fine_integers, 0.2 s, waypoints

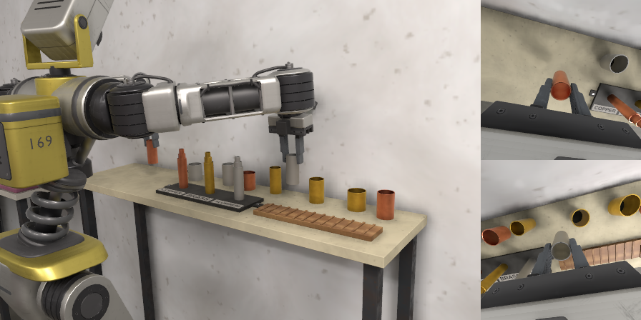R 523 -276 125, 10 0 -99, -2 -100 0, 34. L 503 270 124, 11 0 -99, -2 -100 0, 34. Base. Camera -481 -879 393, 77 60 -22, 61 -79 -4
52339,-27646,12508,31361,-301,1618,3367,50335,27029,12430,31337,-334,1685,3396,0,0,0

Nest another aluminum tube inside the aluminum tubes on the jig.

52247,-27606,13009,31354,-298,1623,2403,50269,26623,12930,31338,-331,1686,2392,-3,0,0
